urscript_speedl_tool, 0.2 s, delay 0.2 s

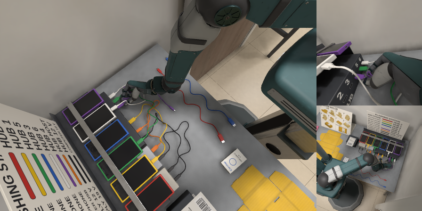R -182 681 246, -63 56 -55, -59 12 80, 5, tips 15 32 124, 16 61 126, 6 44 74. Base. Camera 719, -5 95 31, 100 5 0

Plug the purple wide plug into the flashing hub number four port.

speedl(in_tool([-0.002, 0.001, 0.003, -0.02, 0.00, -0.10]), a=5)
rq_move(240)
set_thumb([0.000, 0.000, 0.000])
set_index([0.000, 0.000, 0.000])
set_middle([0.000, 0.000, 0.000])
set_base([0.000, 0.000, 0.00])
